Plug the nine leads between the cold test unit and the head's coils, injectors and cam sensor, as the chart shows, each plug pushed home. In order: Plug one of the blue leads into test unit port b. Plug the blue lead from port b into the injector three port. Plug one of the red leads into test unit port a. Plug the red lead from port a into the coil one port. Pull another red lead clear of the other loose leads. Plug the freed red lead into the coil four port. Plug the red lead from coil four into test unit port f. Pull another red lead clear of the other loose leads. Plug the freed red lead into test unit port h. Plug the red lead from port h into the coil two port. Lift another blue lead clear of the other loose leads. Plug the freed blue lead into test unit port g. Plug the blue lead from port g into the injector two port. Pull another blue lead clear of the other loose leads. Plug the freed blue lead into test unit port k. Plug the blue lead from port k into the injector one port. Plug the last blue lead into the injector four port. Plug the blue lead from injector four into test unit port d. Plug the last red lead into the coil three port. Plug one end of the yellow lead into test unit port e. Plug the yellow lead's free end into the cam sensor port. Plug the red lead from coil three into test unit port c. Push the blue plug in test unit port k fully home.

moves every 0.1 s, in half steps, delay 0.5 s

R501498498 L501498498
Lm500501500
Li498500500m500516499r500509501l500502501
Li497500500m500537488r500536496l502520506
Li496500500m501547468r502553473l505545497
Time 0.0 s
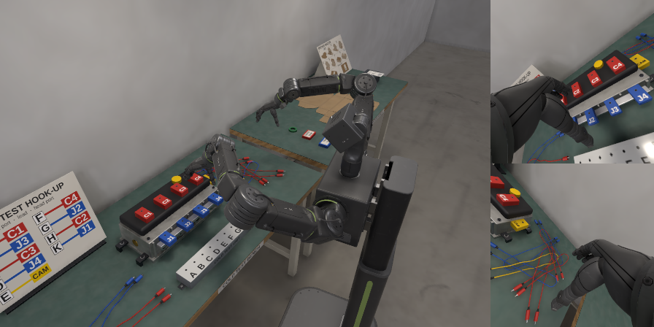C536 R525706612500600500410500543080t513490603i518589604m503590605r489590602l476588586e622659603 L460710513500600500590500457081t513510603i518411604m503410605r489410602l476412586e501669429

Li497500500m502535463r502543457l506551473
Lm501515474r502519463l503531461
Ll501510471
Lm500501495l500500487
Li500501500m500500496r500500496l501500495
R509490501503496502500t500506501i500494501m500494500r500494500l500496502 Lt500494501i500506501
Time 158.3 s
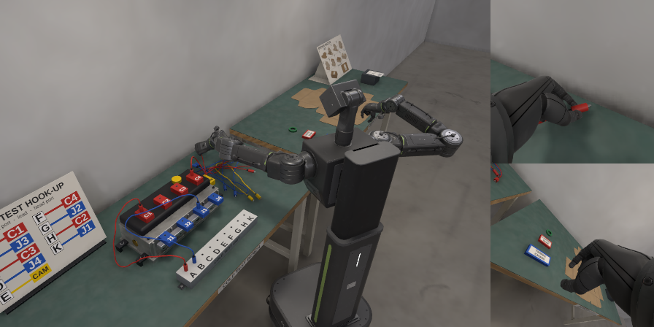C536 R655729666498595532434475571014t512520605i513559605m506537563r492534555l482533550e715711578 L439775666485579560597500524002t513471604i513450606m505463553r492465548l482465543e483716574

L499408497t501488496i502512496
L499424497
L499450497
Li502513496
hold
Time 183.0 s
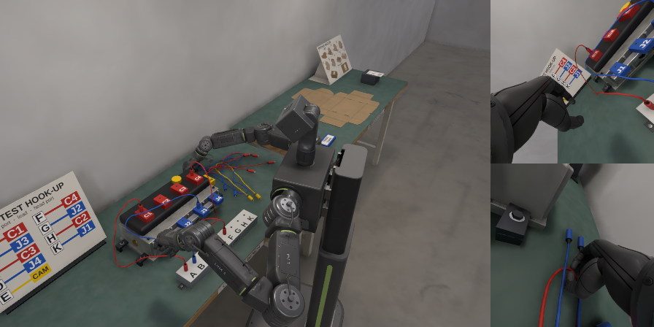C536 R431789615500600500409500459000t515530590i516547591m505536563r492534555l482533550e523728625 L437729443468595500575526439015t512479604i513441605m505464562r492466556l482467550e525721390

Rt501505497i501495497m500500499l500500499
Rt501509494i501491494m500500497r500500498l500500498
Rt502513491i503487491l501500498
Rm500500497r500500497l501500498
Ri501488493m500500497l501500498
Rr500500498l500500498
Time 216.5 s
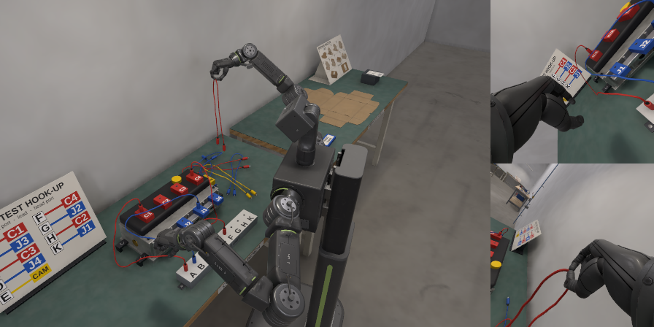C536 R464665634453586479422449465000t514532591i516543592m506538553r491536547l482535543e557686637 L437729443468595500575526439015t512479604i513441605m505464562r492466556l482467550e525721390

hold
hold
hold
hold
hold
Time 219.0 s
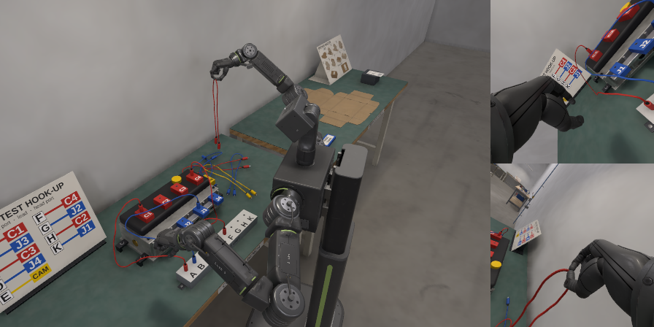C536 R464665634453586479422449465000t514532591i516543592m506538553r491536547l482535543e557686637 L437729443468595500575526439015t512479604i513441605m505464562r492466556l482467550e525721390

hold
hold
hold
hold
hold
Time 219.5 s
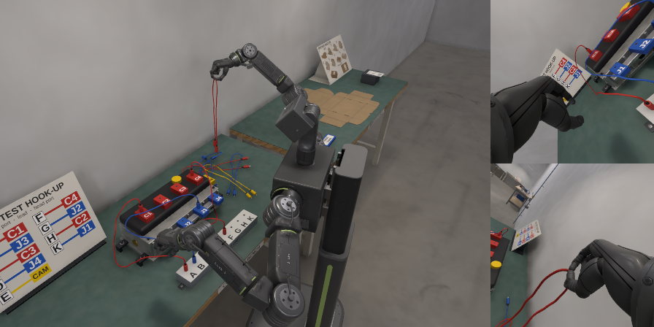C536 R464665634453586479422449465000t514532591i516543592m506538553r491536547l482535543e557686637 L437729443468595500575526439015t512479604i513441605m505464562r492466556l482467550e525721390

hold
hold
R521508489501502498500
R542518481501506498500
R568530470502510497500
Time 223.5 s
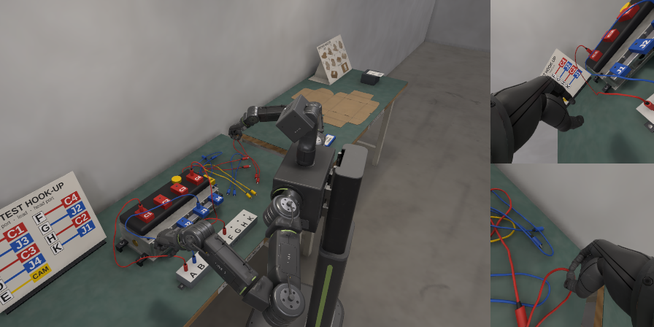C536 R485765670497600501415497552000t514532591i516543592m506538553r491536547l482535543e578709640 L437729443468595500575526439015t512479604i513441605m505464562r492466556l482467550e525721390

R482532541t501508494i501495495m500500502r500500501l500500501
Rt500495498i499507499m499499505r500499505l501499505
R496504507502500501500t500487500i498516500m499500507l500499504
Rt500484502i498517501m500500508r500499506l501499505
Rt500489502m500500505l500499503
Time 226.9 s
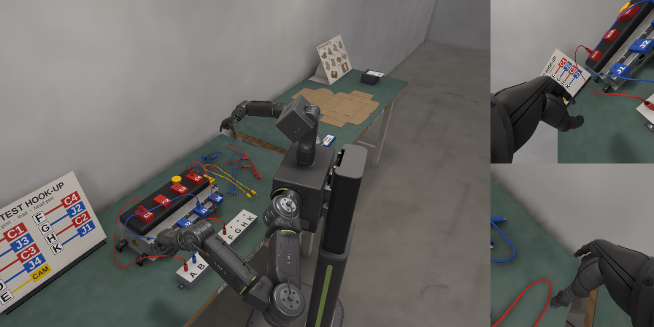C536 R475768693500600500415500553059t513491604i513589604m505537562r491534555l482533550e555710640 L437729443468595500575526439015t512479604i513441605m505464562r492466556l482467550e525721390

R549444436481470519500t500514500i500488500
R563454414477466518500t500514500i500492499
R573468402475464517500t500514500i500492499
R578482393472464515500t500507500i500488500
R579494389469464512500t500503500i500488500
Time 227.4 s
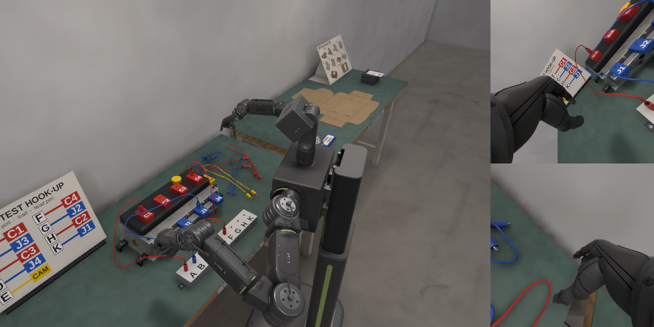C536 R476764691497600498413498549048t513499604i513583606m505537562r491534555l482533550e558708640 L437729443468595500575526439015t512479604i513441605m505464562r492466556l482467550e525721390

R578504386469466509500t500502500i500493500
R578512386468466506500i500495500
R577518388467466503500t500499500i500499500
R576526389468464502500t500505499i500493499m500500499r500500499
R573534390469464497500t500501500i500498500m500500501r501500500
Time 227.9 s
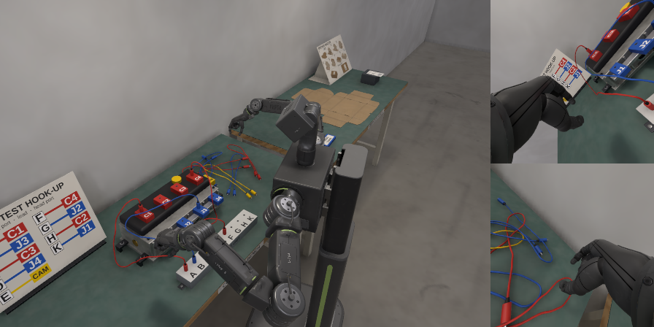C536 R490757671487597478404493526020t513517604i513564605m505537562r491534555l482533550e582709639 L437729443468595500575526439015t512479604i513441605m505464562r492466556l482467550e525721390

R569544392468464494500t500506499i500495499m500499500
R563554398468464492500t501513497i502488497m500500498r500501498l500500498e514508492
R555560404467464489500t500499500i500502500m500501500r500500501l500500501e497510498
R543564423471468489500m500500501l500500501
R529560442477472488500
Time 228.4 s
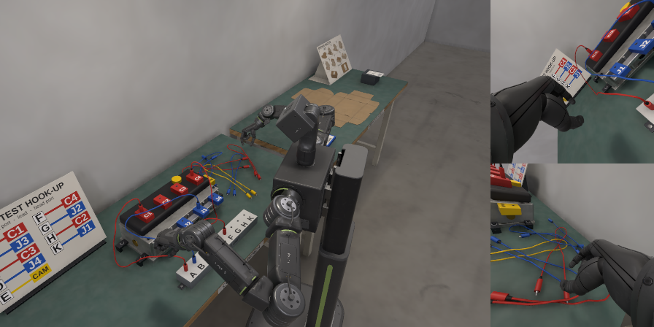C536 R505761647492590457400494504013t513521604i513557605m505537562r492534555l482533550e597711635 L437729443468595500575526439015t512479604i513441605m505464562r492466556l482467550e525721390

R517544466
R508522484493490496500
hold
hold
hold
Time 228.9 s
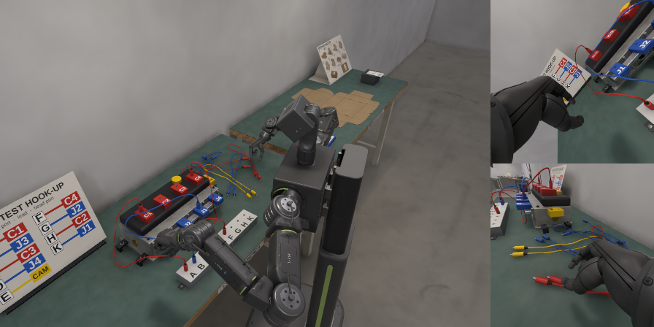C536 R515772630508580440401498484012t513522604i513557605m505537562r492534556l482533550e598712634 L437729443468595500575526439015t512479604i513441605m505464562r492466556l482467550e525721390

hold
hold
hold
R501500498
R499500497
hold
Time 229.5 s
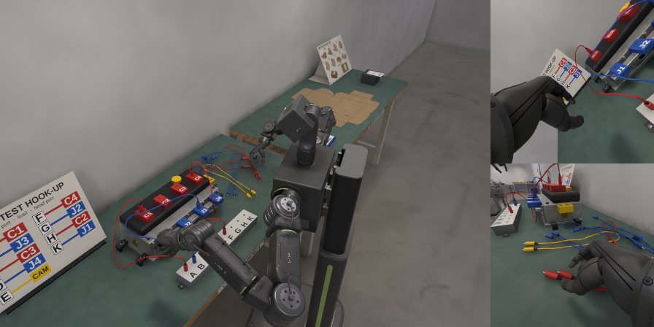C536 R516776627514577437402500478014t513520604i513559605m505536562r492533556l482533550e594713636 L437729443468595500575526439015t512479604i513441605m505464562r492466556l482467550e525720390

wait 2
R508506484
R514516471504498500500
R517526461
R517532461506498501500
R512532470
R507530478
R500522488
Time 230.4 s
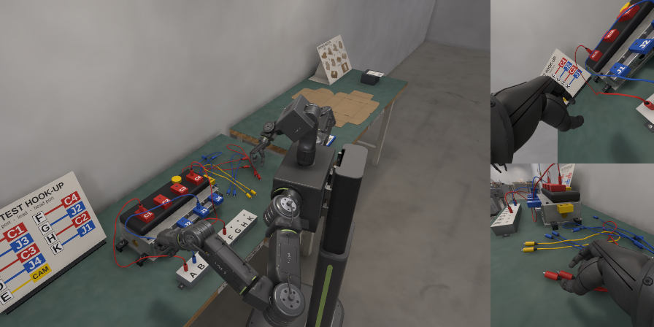C536 R517776625514577437402500478014t513520604i513559605m505536562r492533556l482533550e595713636 L437729443468595500575526439015t512479604i513441605m505464562r492466556l482467550e525720390

R496516491
R495512492
R493514493i499501501
R492514495i498503501
R492516495t500502501i498503502
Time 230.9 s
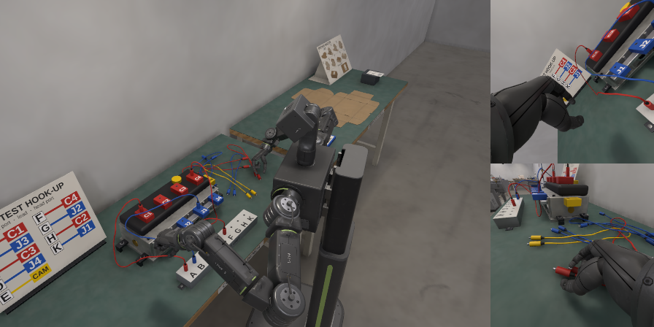C536 R519783619514579440403500477014t513520604i513559605m505536562r492533556l482533550e596713635 L437729443468595500575526439015t512479604i513441605m505464562r492466556l482467550e525720390

Rt500504501i499501502
Rt500504500
Rt500506500i498508502
Rt500506500
Rt500509498i499499500m500500499r499500499l501500499
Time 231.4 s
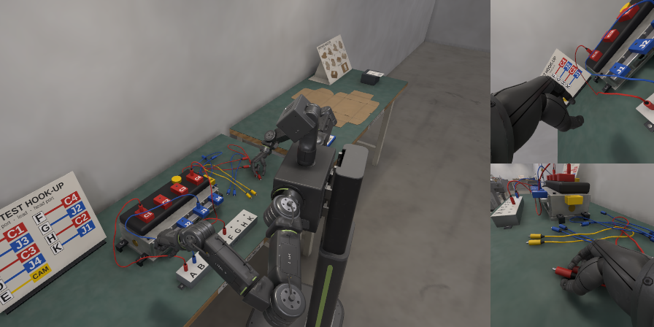C536 R518784618514579440403499477011t513520604i514552604m505536562r492533556l482533550e594713636 L437729443468595500575526439015t512479604i513441605m505464562r492466556l482467550e525720390

Rt500510497i499497500m500500498r499500498l501500498
Rt501511496i500495499m500500497r500500497
Rt501512496i500495499m500500497l500500498
Rt501514496i501494498m500500497r500500498l500500498
Rt501516496i501494498r500500498
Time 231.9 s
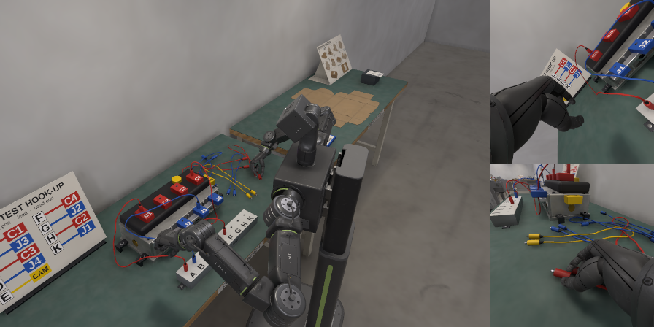C536 R517785618513579440403499477004t513525605i515546603m505536562r492534556l482533550e594713636 L437729443468595500575526439015t512479604i513441605m505464562r492466556l482467550e525720390

Rt501517495i501492497m500500498r500500498l500501498
R501506498
R502496497t500518494i501489496m500501498r500501498
R502482497t501519493i502488495l500501499
R503462499t501519493i502486494m500501498
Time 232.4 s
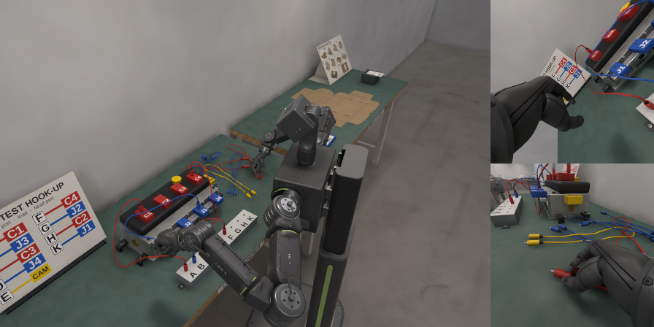C536 R517785617514579440403499477003t513525605i515545603m505536558r492534552l482533547e593713636 L437729443468595500575526439015t512479604i513441605m505464562r492466556l482467550e525720390

R501444498i502483492m500500498r500501498l500501498
R503442499t501509497i500493497m500500498
R501450498t502510497i501492497
R502468501t500496502i498506503m500499508r500499507l501498507
R500482500t500500502i499502502m500499509
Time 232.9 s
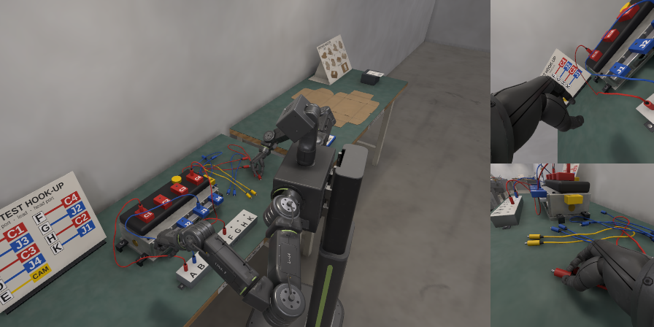C536 R517784617514579440403500477001t513528604i515547604m505537556r492534550l482534545e594713636 L437729443468595500575526439015t512479604i513441605m505464562r492466556l482467550e525721390

Ri500500502
Rt500503501i500497500
Rt501503499i501497499
Rt502513495i502487495m500500498r500500499l500500498
Rt502516494i503485494m500500497r500500497
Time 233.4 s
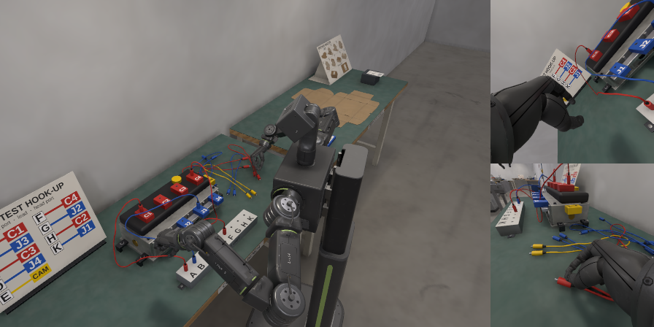C536 R517774617514579440403500477000t512533603i514544605m505536558r492534552l482533547e599712634 L437729443468595500575526439015t512479604i513441605m505464562r492466556l482467550e525720390

Rt501512495i502488495r500500498
Rt501501498i501499498m500499500r499500500
Rt501489500i499512500m500500502r500500502l500500501
Rt501484501i499517501r500500502
Rt500486501l500500501
Rm500500501l500500501
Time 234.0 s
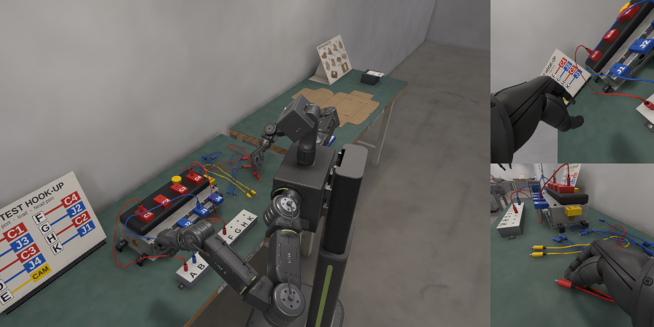C536 R517773617514579440403500477000t512536604i514543605m505536560r492534553l482533549e599712634 L437729443468595500575526439015t512479604i513441605m505464562r492466556l482467550e525720390

Rt500498500
Ri499500500
hold
hold
hold
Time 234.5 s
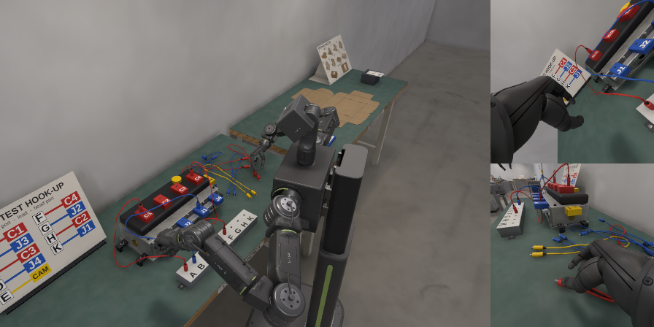C536 R517773617514579440403500477012t512522604i513557606m505536562r492534555l482533549e599712634 L437729443468595500575526439015t512479604i513441605m505464562r492466556l482467550e525720390

hold
R499512502500498500500
R498524503
R497538505500496500500
R498544503500496500500
R501542498
R503536492
R504532490
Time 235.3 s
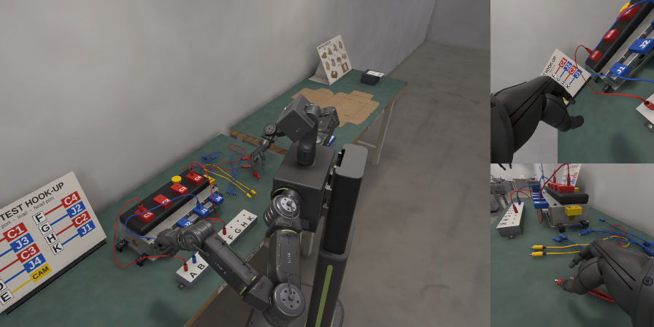C536 R517774617515579440403500476015t512520604i512559606m505536562r492534555l482533550e598712634 L437729443468595500575526439015t512479604i513441605m505464562r492466556l482467550e525720390

R505528489
R504520493
R502510497
hold
Rt500503500i500494499
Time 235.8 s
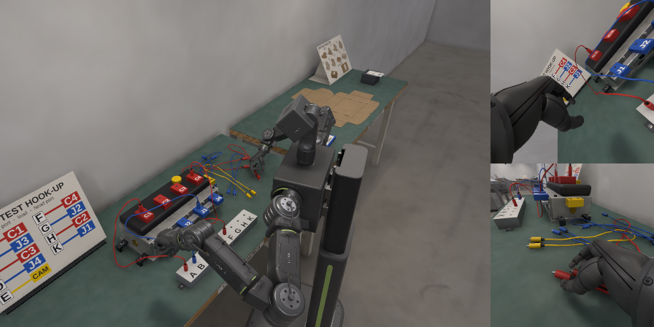C536 R516782617516579440403500474015t512520604i512559606m505536562r492534555l482533550e593713636 L437729443468595500575526439015t512479604i513441605m505464562r492466556l482467550e525720390

Rt500505500i501492499
hold
Rt499505500i500500499
Rt499500500i499500500
Rt500508498i501491498m500500499l500500499
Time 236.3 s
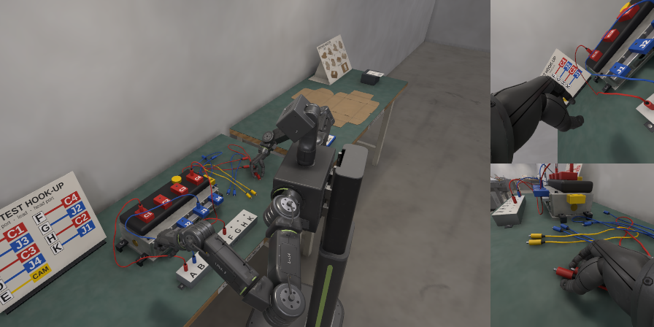C536 R516785616515579440403500474015t513520605i512559606m505536562r492534555l482533550e592713637 L437729443468595500575526439015t512479604i513441605m505464562r492466556l482467550e525720390

Rt500516495i503482495m500500497r500500498l500500498
Rt501521492i504478491l501500498
Rt501520492i503483492m500500497r500500498l501500498
Rt501521492i503482492m500500497r500500498l501500498
Rr500500498
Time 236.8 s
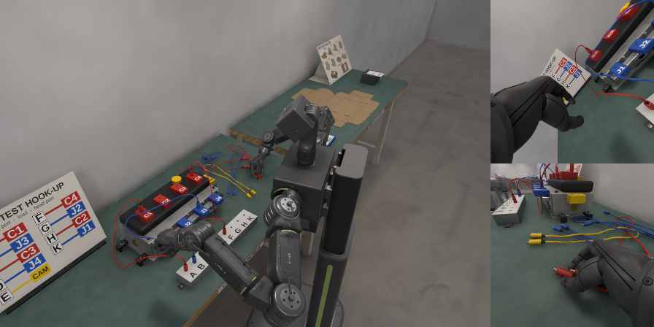C536 R516785616516579441403500474008t514524605i513553605m505536562r492534555l482533550e592713637 L437729443468595500575526439015t512479604i513441605m505464562r492466556l482467550e525720390

Rm500500497r500500498l500500498
Rt501519493r500500498l500500498
hold
R502500501m500500498r500500498l500501498
R503488499
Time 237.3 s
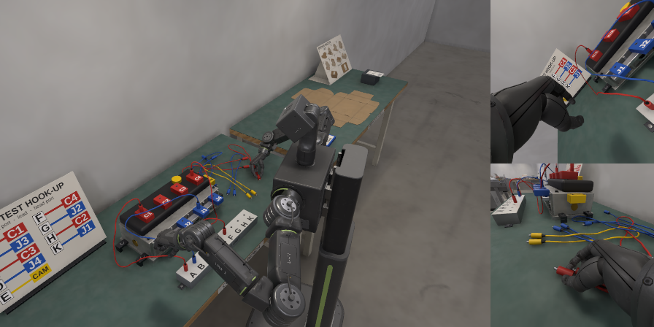C536 R516785616516579440403500474002t514528604i513549604m506536557r492534551l483533547e592713637 L437729443468595500575526439015t512479604i513441605m505464562r492466556l482467550e525720390

R503474499
R501456498t501515494i503484493m500501499r500501499l500501499
R501442498t501509497i502490496m500501499
R500442500t501508498i502491497m500501499
R503450499t501510497i502489496r499501499
R502468501t502513496i502486495
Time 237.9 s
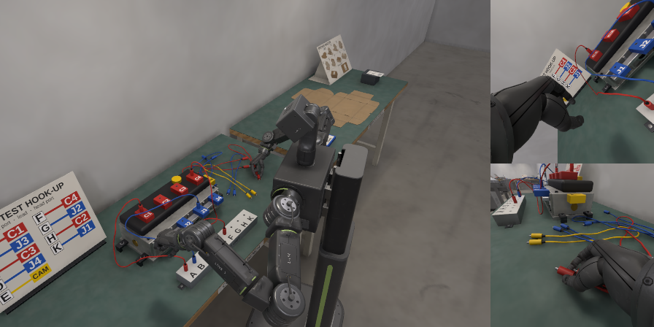C536 R517784616516579440403500475002t513528604i513549605m506536554r492534548l482534544e593713636 L437729443468595500575526439015t512479604i513441605m505464562r492466556l482467550e525720390

Rt501511497i501489496
Rt502507498i501492497r500501500
R501498498
hold
Rt501508498
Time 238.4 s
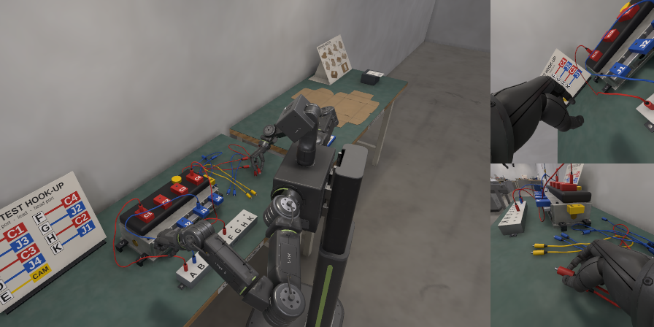C536 R517775616516579441403500475003t513527604i514550605m506538553r492535547l482535543e597712635 L437729443468595500575526439015t512479604i513441605m505464562r492466556l482467550e525720390

hold
hold
R501476498504494505500
R499452494505486510500
R498424487511476516500
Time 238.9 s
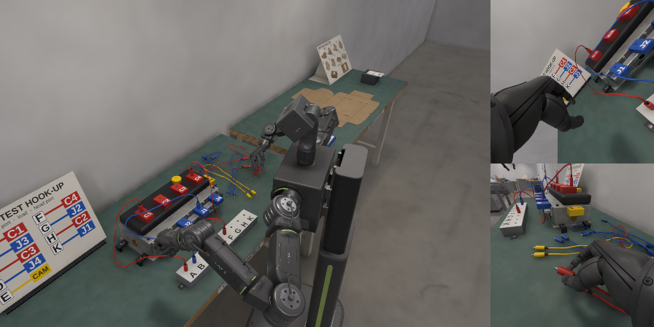C536 R517773616516579440403500474004t514527604i514550605m506538553r491536547l482535543e598712634 L437729443468595500575526439015t512479604i513441605m505464562r492466556l482467550e525720390

R498410477511468521500t501509497i501491497
R496408469513464525500
R492412460512462526500t501511496i501489496
R491420454512462526500t501513496i502487495
R490426449511462528500t502515495i503484494
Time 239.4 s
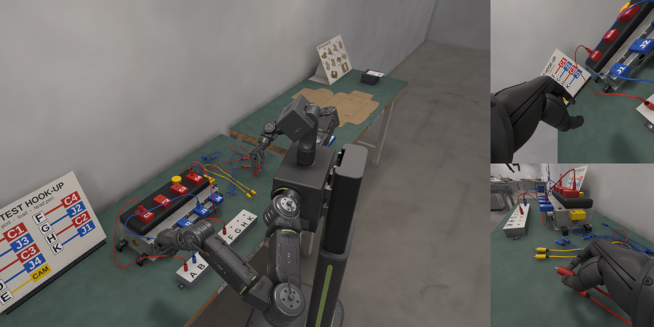C536 R516767616516581444405497468004t514527604i514550605m506538553r491536547l482535543e599711634 L437729443468595500575526439015t512479604i513441605m505464562r492466556l482467550e525720390

R490434444511462528500t502517494i503482493
R489442439511462528500t502519493i503481492
R488448436511462528500i504481491
R486454435510462530500t502520493i503480491
R487460433510462530500t503517494i501481492
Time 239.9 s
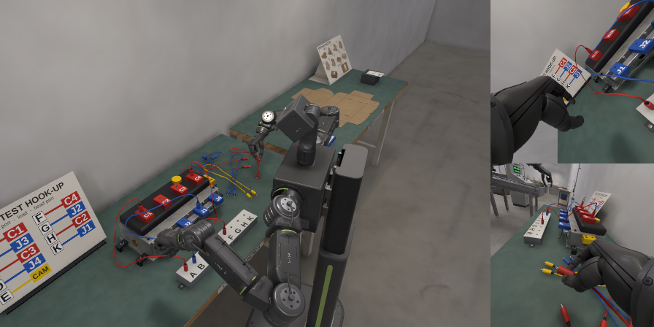C536 R514750608513589456418485444003t514528604i513549605m506538553r491536547l482535543e599711634 L437729443468595500575526439015t512479604i513441605m505464562r492466556l482467550e525720390

R487464430507462530500t503516495i503484494
R488470429507462530500t502509497i502490496
R488472429507462530500t501508498i502491497
R486478428507462530500t500511497i502489496
R486480428506464532500t499510497i501490496
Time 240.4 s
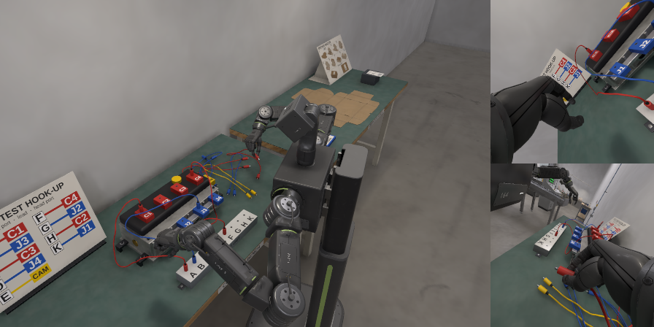C536 R511741597507594466438477425003t513528604i513549605m506538553r491536547l482535543e595710636 L437729443468595500575526439015t512479604i513441605m505464562r492466556l482467550e525720390

R487486426504464531500t499509497i501491497
R486490428504464531500t500511496i502489496e444482507
R487494426504462531500t500513496i502487495e441480508
R486498428503462533500t501515495i503484494e436480505
R487502426503464533500t501517494i503482493
